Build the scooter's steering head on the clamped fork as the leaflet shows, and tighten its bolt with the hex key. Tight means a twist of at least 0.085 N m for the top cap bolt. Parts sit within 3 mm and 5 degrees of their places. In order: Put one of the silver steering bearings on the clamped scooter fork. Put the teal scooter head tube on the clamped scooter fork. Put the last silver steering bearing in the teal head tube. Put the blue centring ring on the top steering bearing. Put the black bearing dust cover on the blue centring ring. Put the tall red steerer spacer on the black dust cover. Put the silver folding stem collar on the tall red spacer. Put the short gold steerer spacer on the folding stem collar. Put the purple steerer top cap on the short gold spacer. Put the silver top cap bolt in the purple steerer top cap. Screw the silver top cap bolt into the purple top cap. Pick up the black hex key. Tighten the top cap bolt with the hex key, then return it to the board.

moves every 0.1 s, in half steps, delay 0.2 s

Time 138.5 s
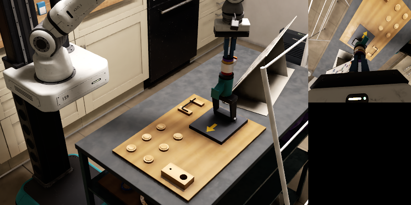C535 R562664553500600500401500512009e472595574

R500500502498610500500
R498500502498612500500
R498500502500612500500
R498500502500610500500
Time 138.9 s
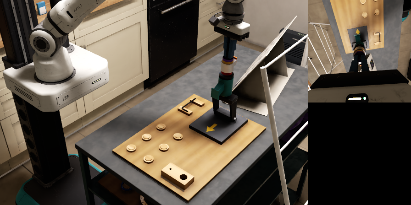C535 R563664553500600500441500581009e472595574

R498500502500610500500
R497500504500610500500
R497500504500610500500
R497500504500610500500
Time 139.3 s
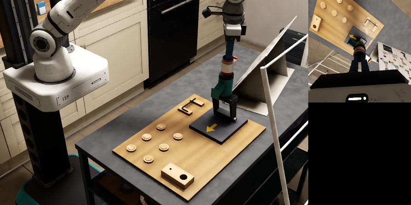C535 R563664553500600500519500598009e472595574

R497500504500612502500
R497500504500612502500
R499500504500610500500
R499500504498610500500
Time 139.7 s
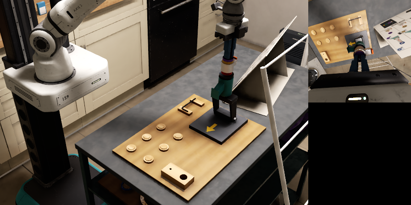C535 R563664553499600500584500553009e473596573

R499500506498610500500
R499500504500610500500
R499500504500612500500
R501500504500612500500
